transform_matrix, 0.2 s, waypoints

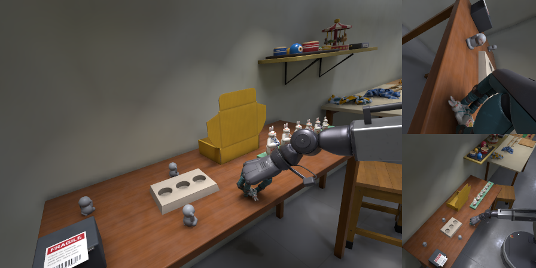R 772 54 17, 40 -23 -89, 67 73 11, 23, tips 13 24 122, 24 63 123, 7 61 122, -8 30 75, -17 31 67. Base. Camera 527 562 415, 60 -73 -33, -79 -61 -10
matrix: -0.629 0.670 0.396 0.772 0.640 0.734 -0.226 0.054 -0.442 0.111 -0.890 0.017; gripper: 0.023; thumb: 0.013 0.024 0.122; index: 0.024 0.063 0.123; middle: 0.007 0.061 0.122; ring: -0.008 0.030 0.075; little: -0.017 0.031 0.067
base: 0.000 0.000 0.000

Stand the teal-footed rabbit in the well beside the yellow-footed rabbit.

matrix: -0.629 0.670 0.396 0.772 0.641 0.734 -0.224 0.054 -0.440 0.113 -0.891 0.022; gripper: 0.008; thumb: 0.017 0.044 0.116; index: 0.022 0.053 0.120; middle: 0.005 0.052 0.119; ring: -0.008 0.030 0.072; little: -0.016 0.030 0.063
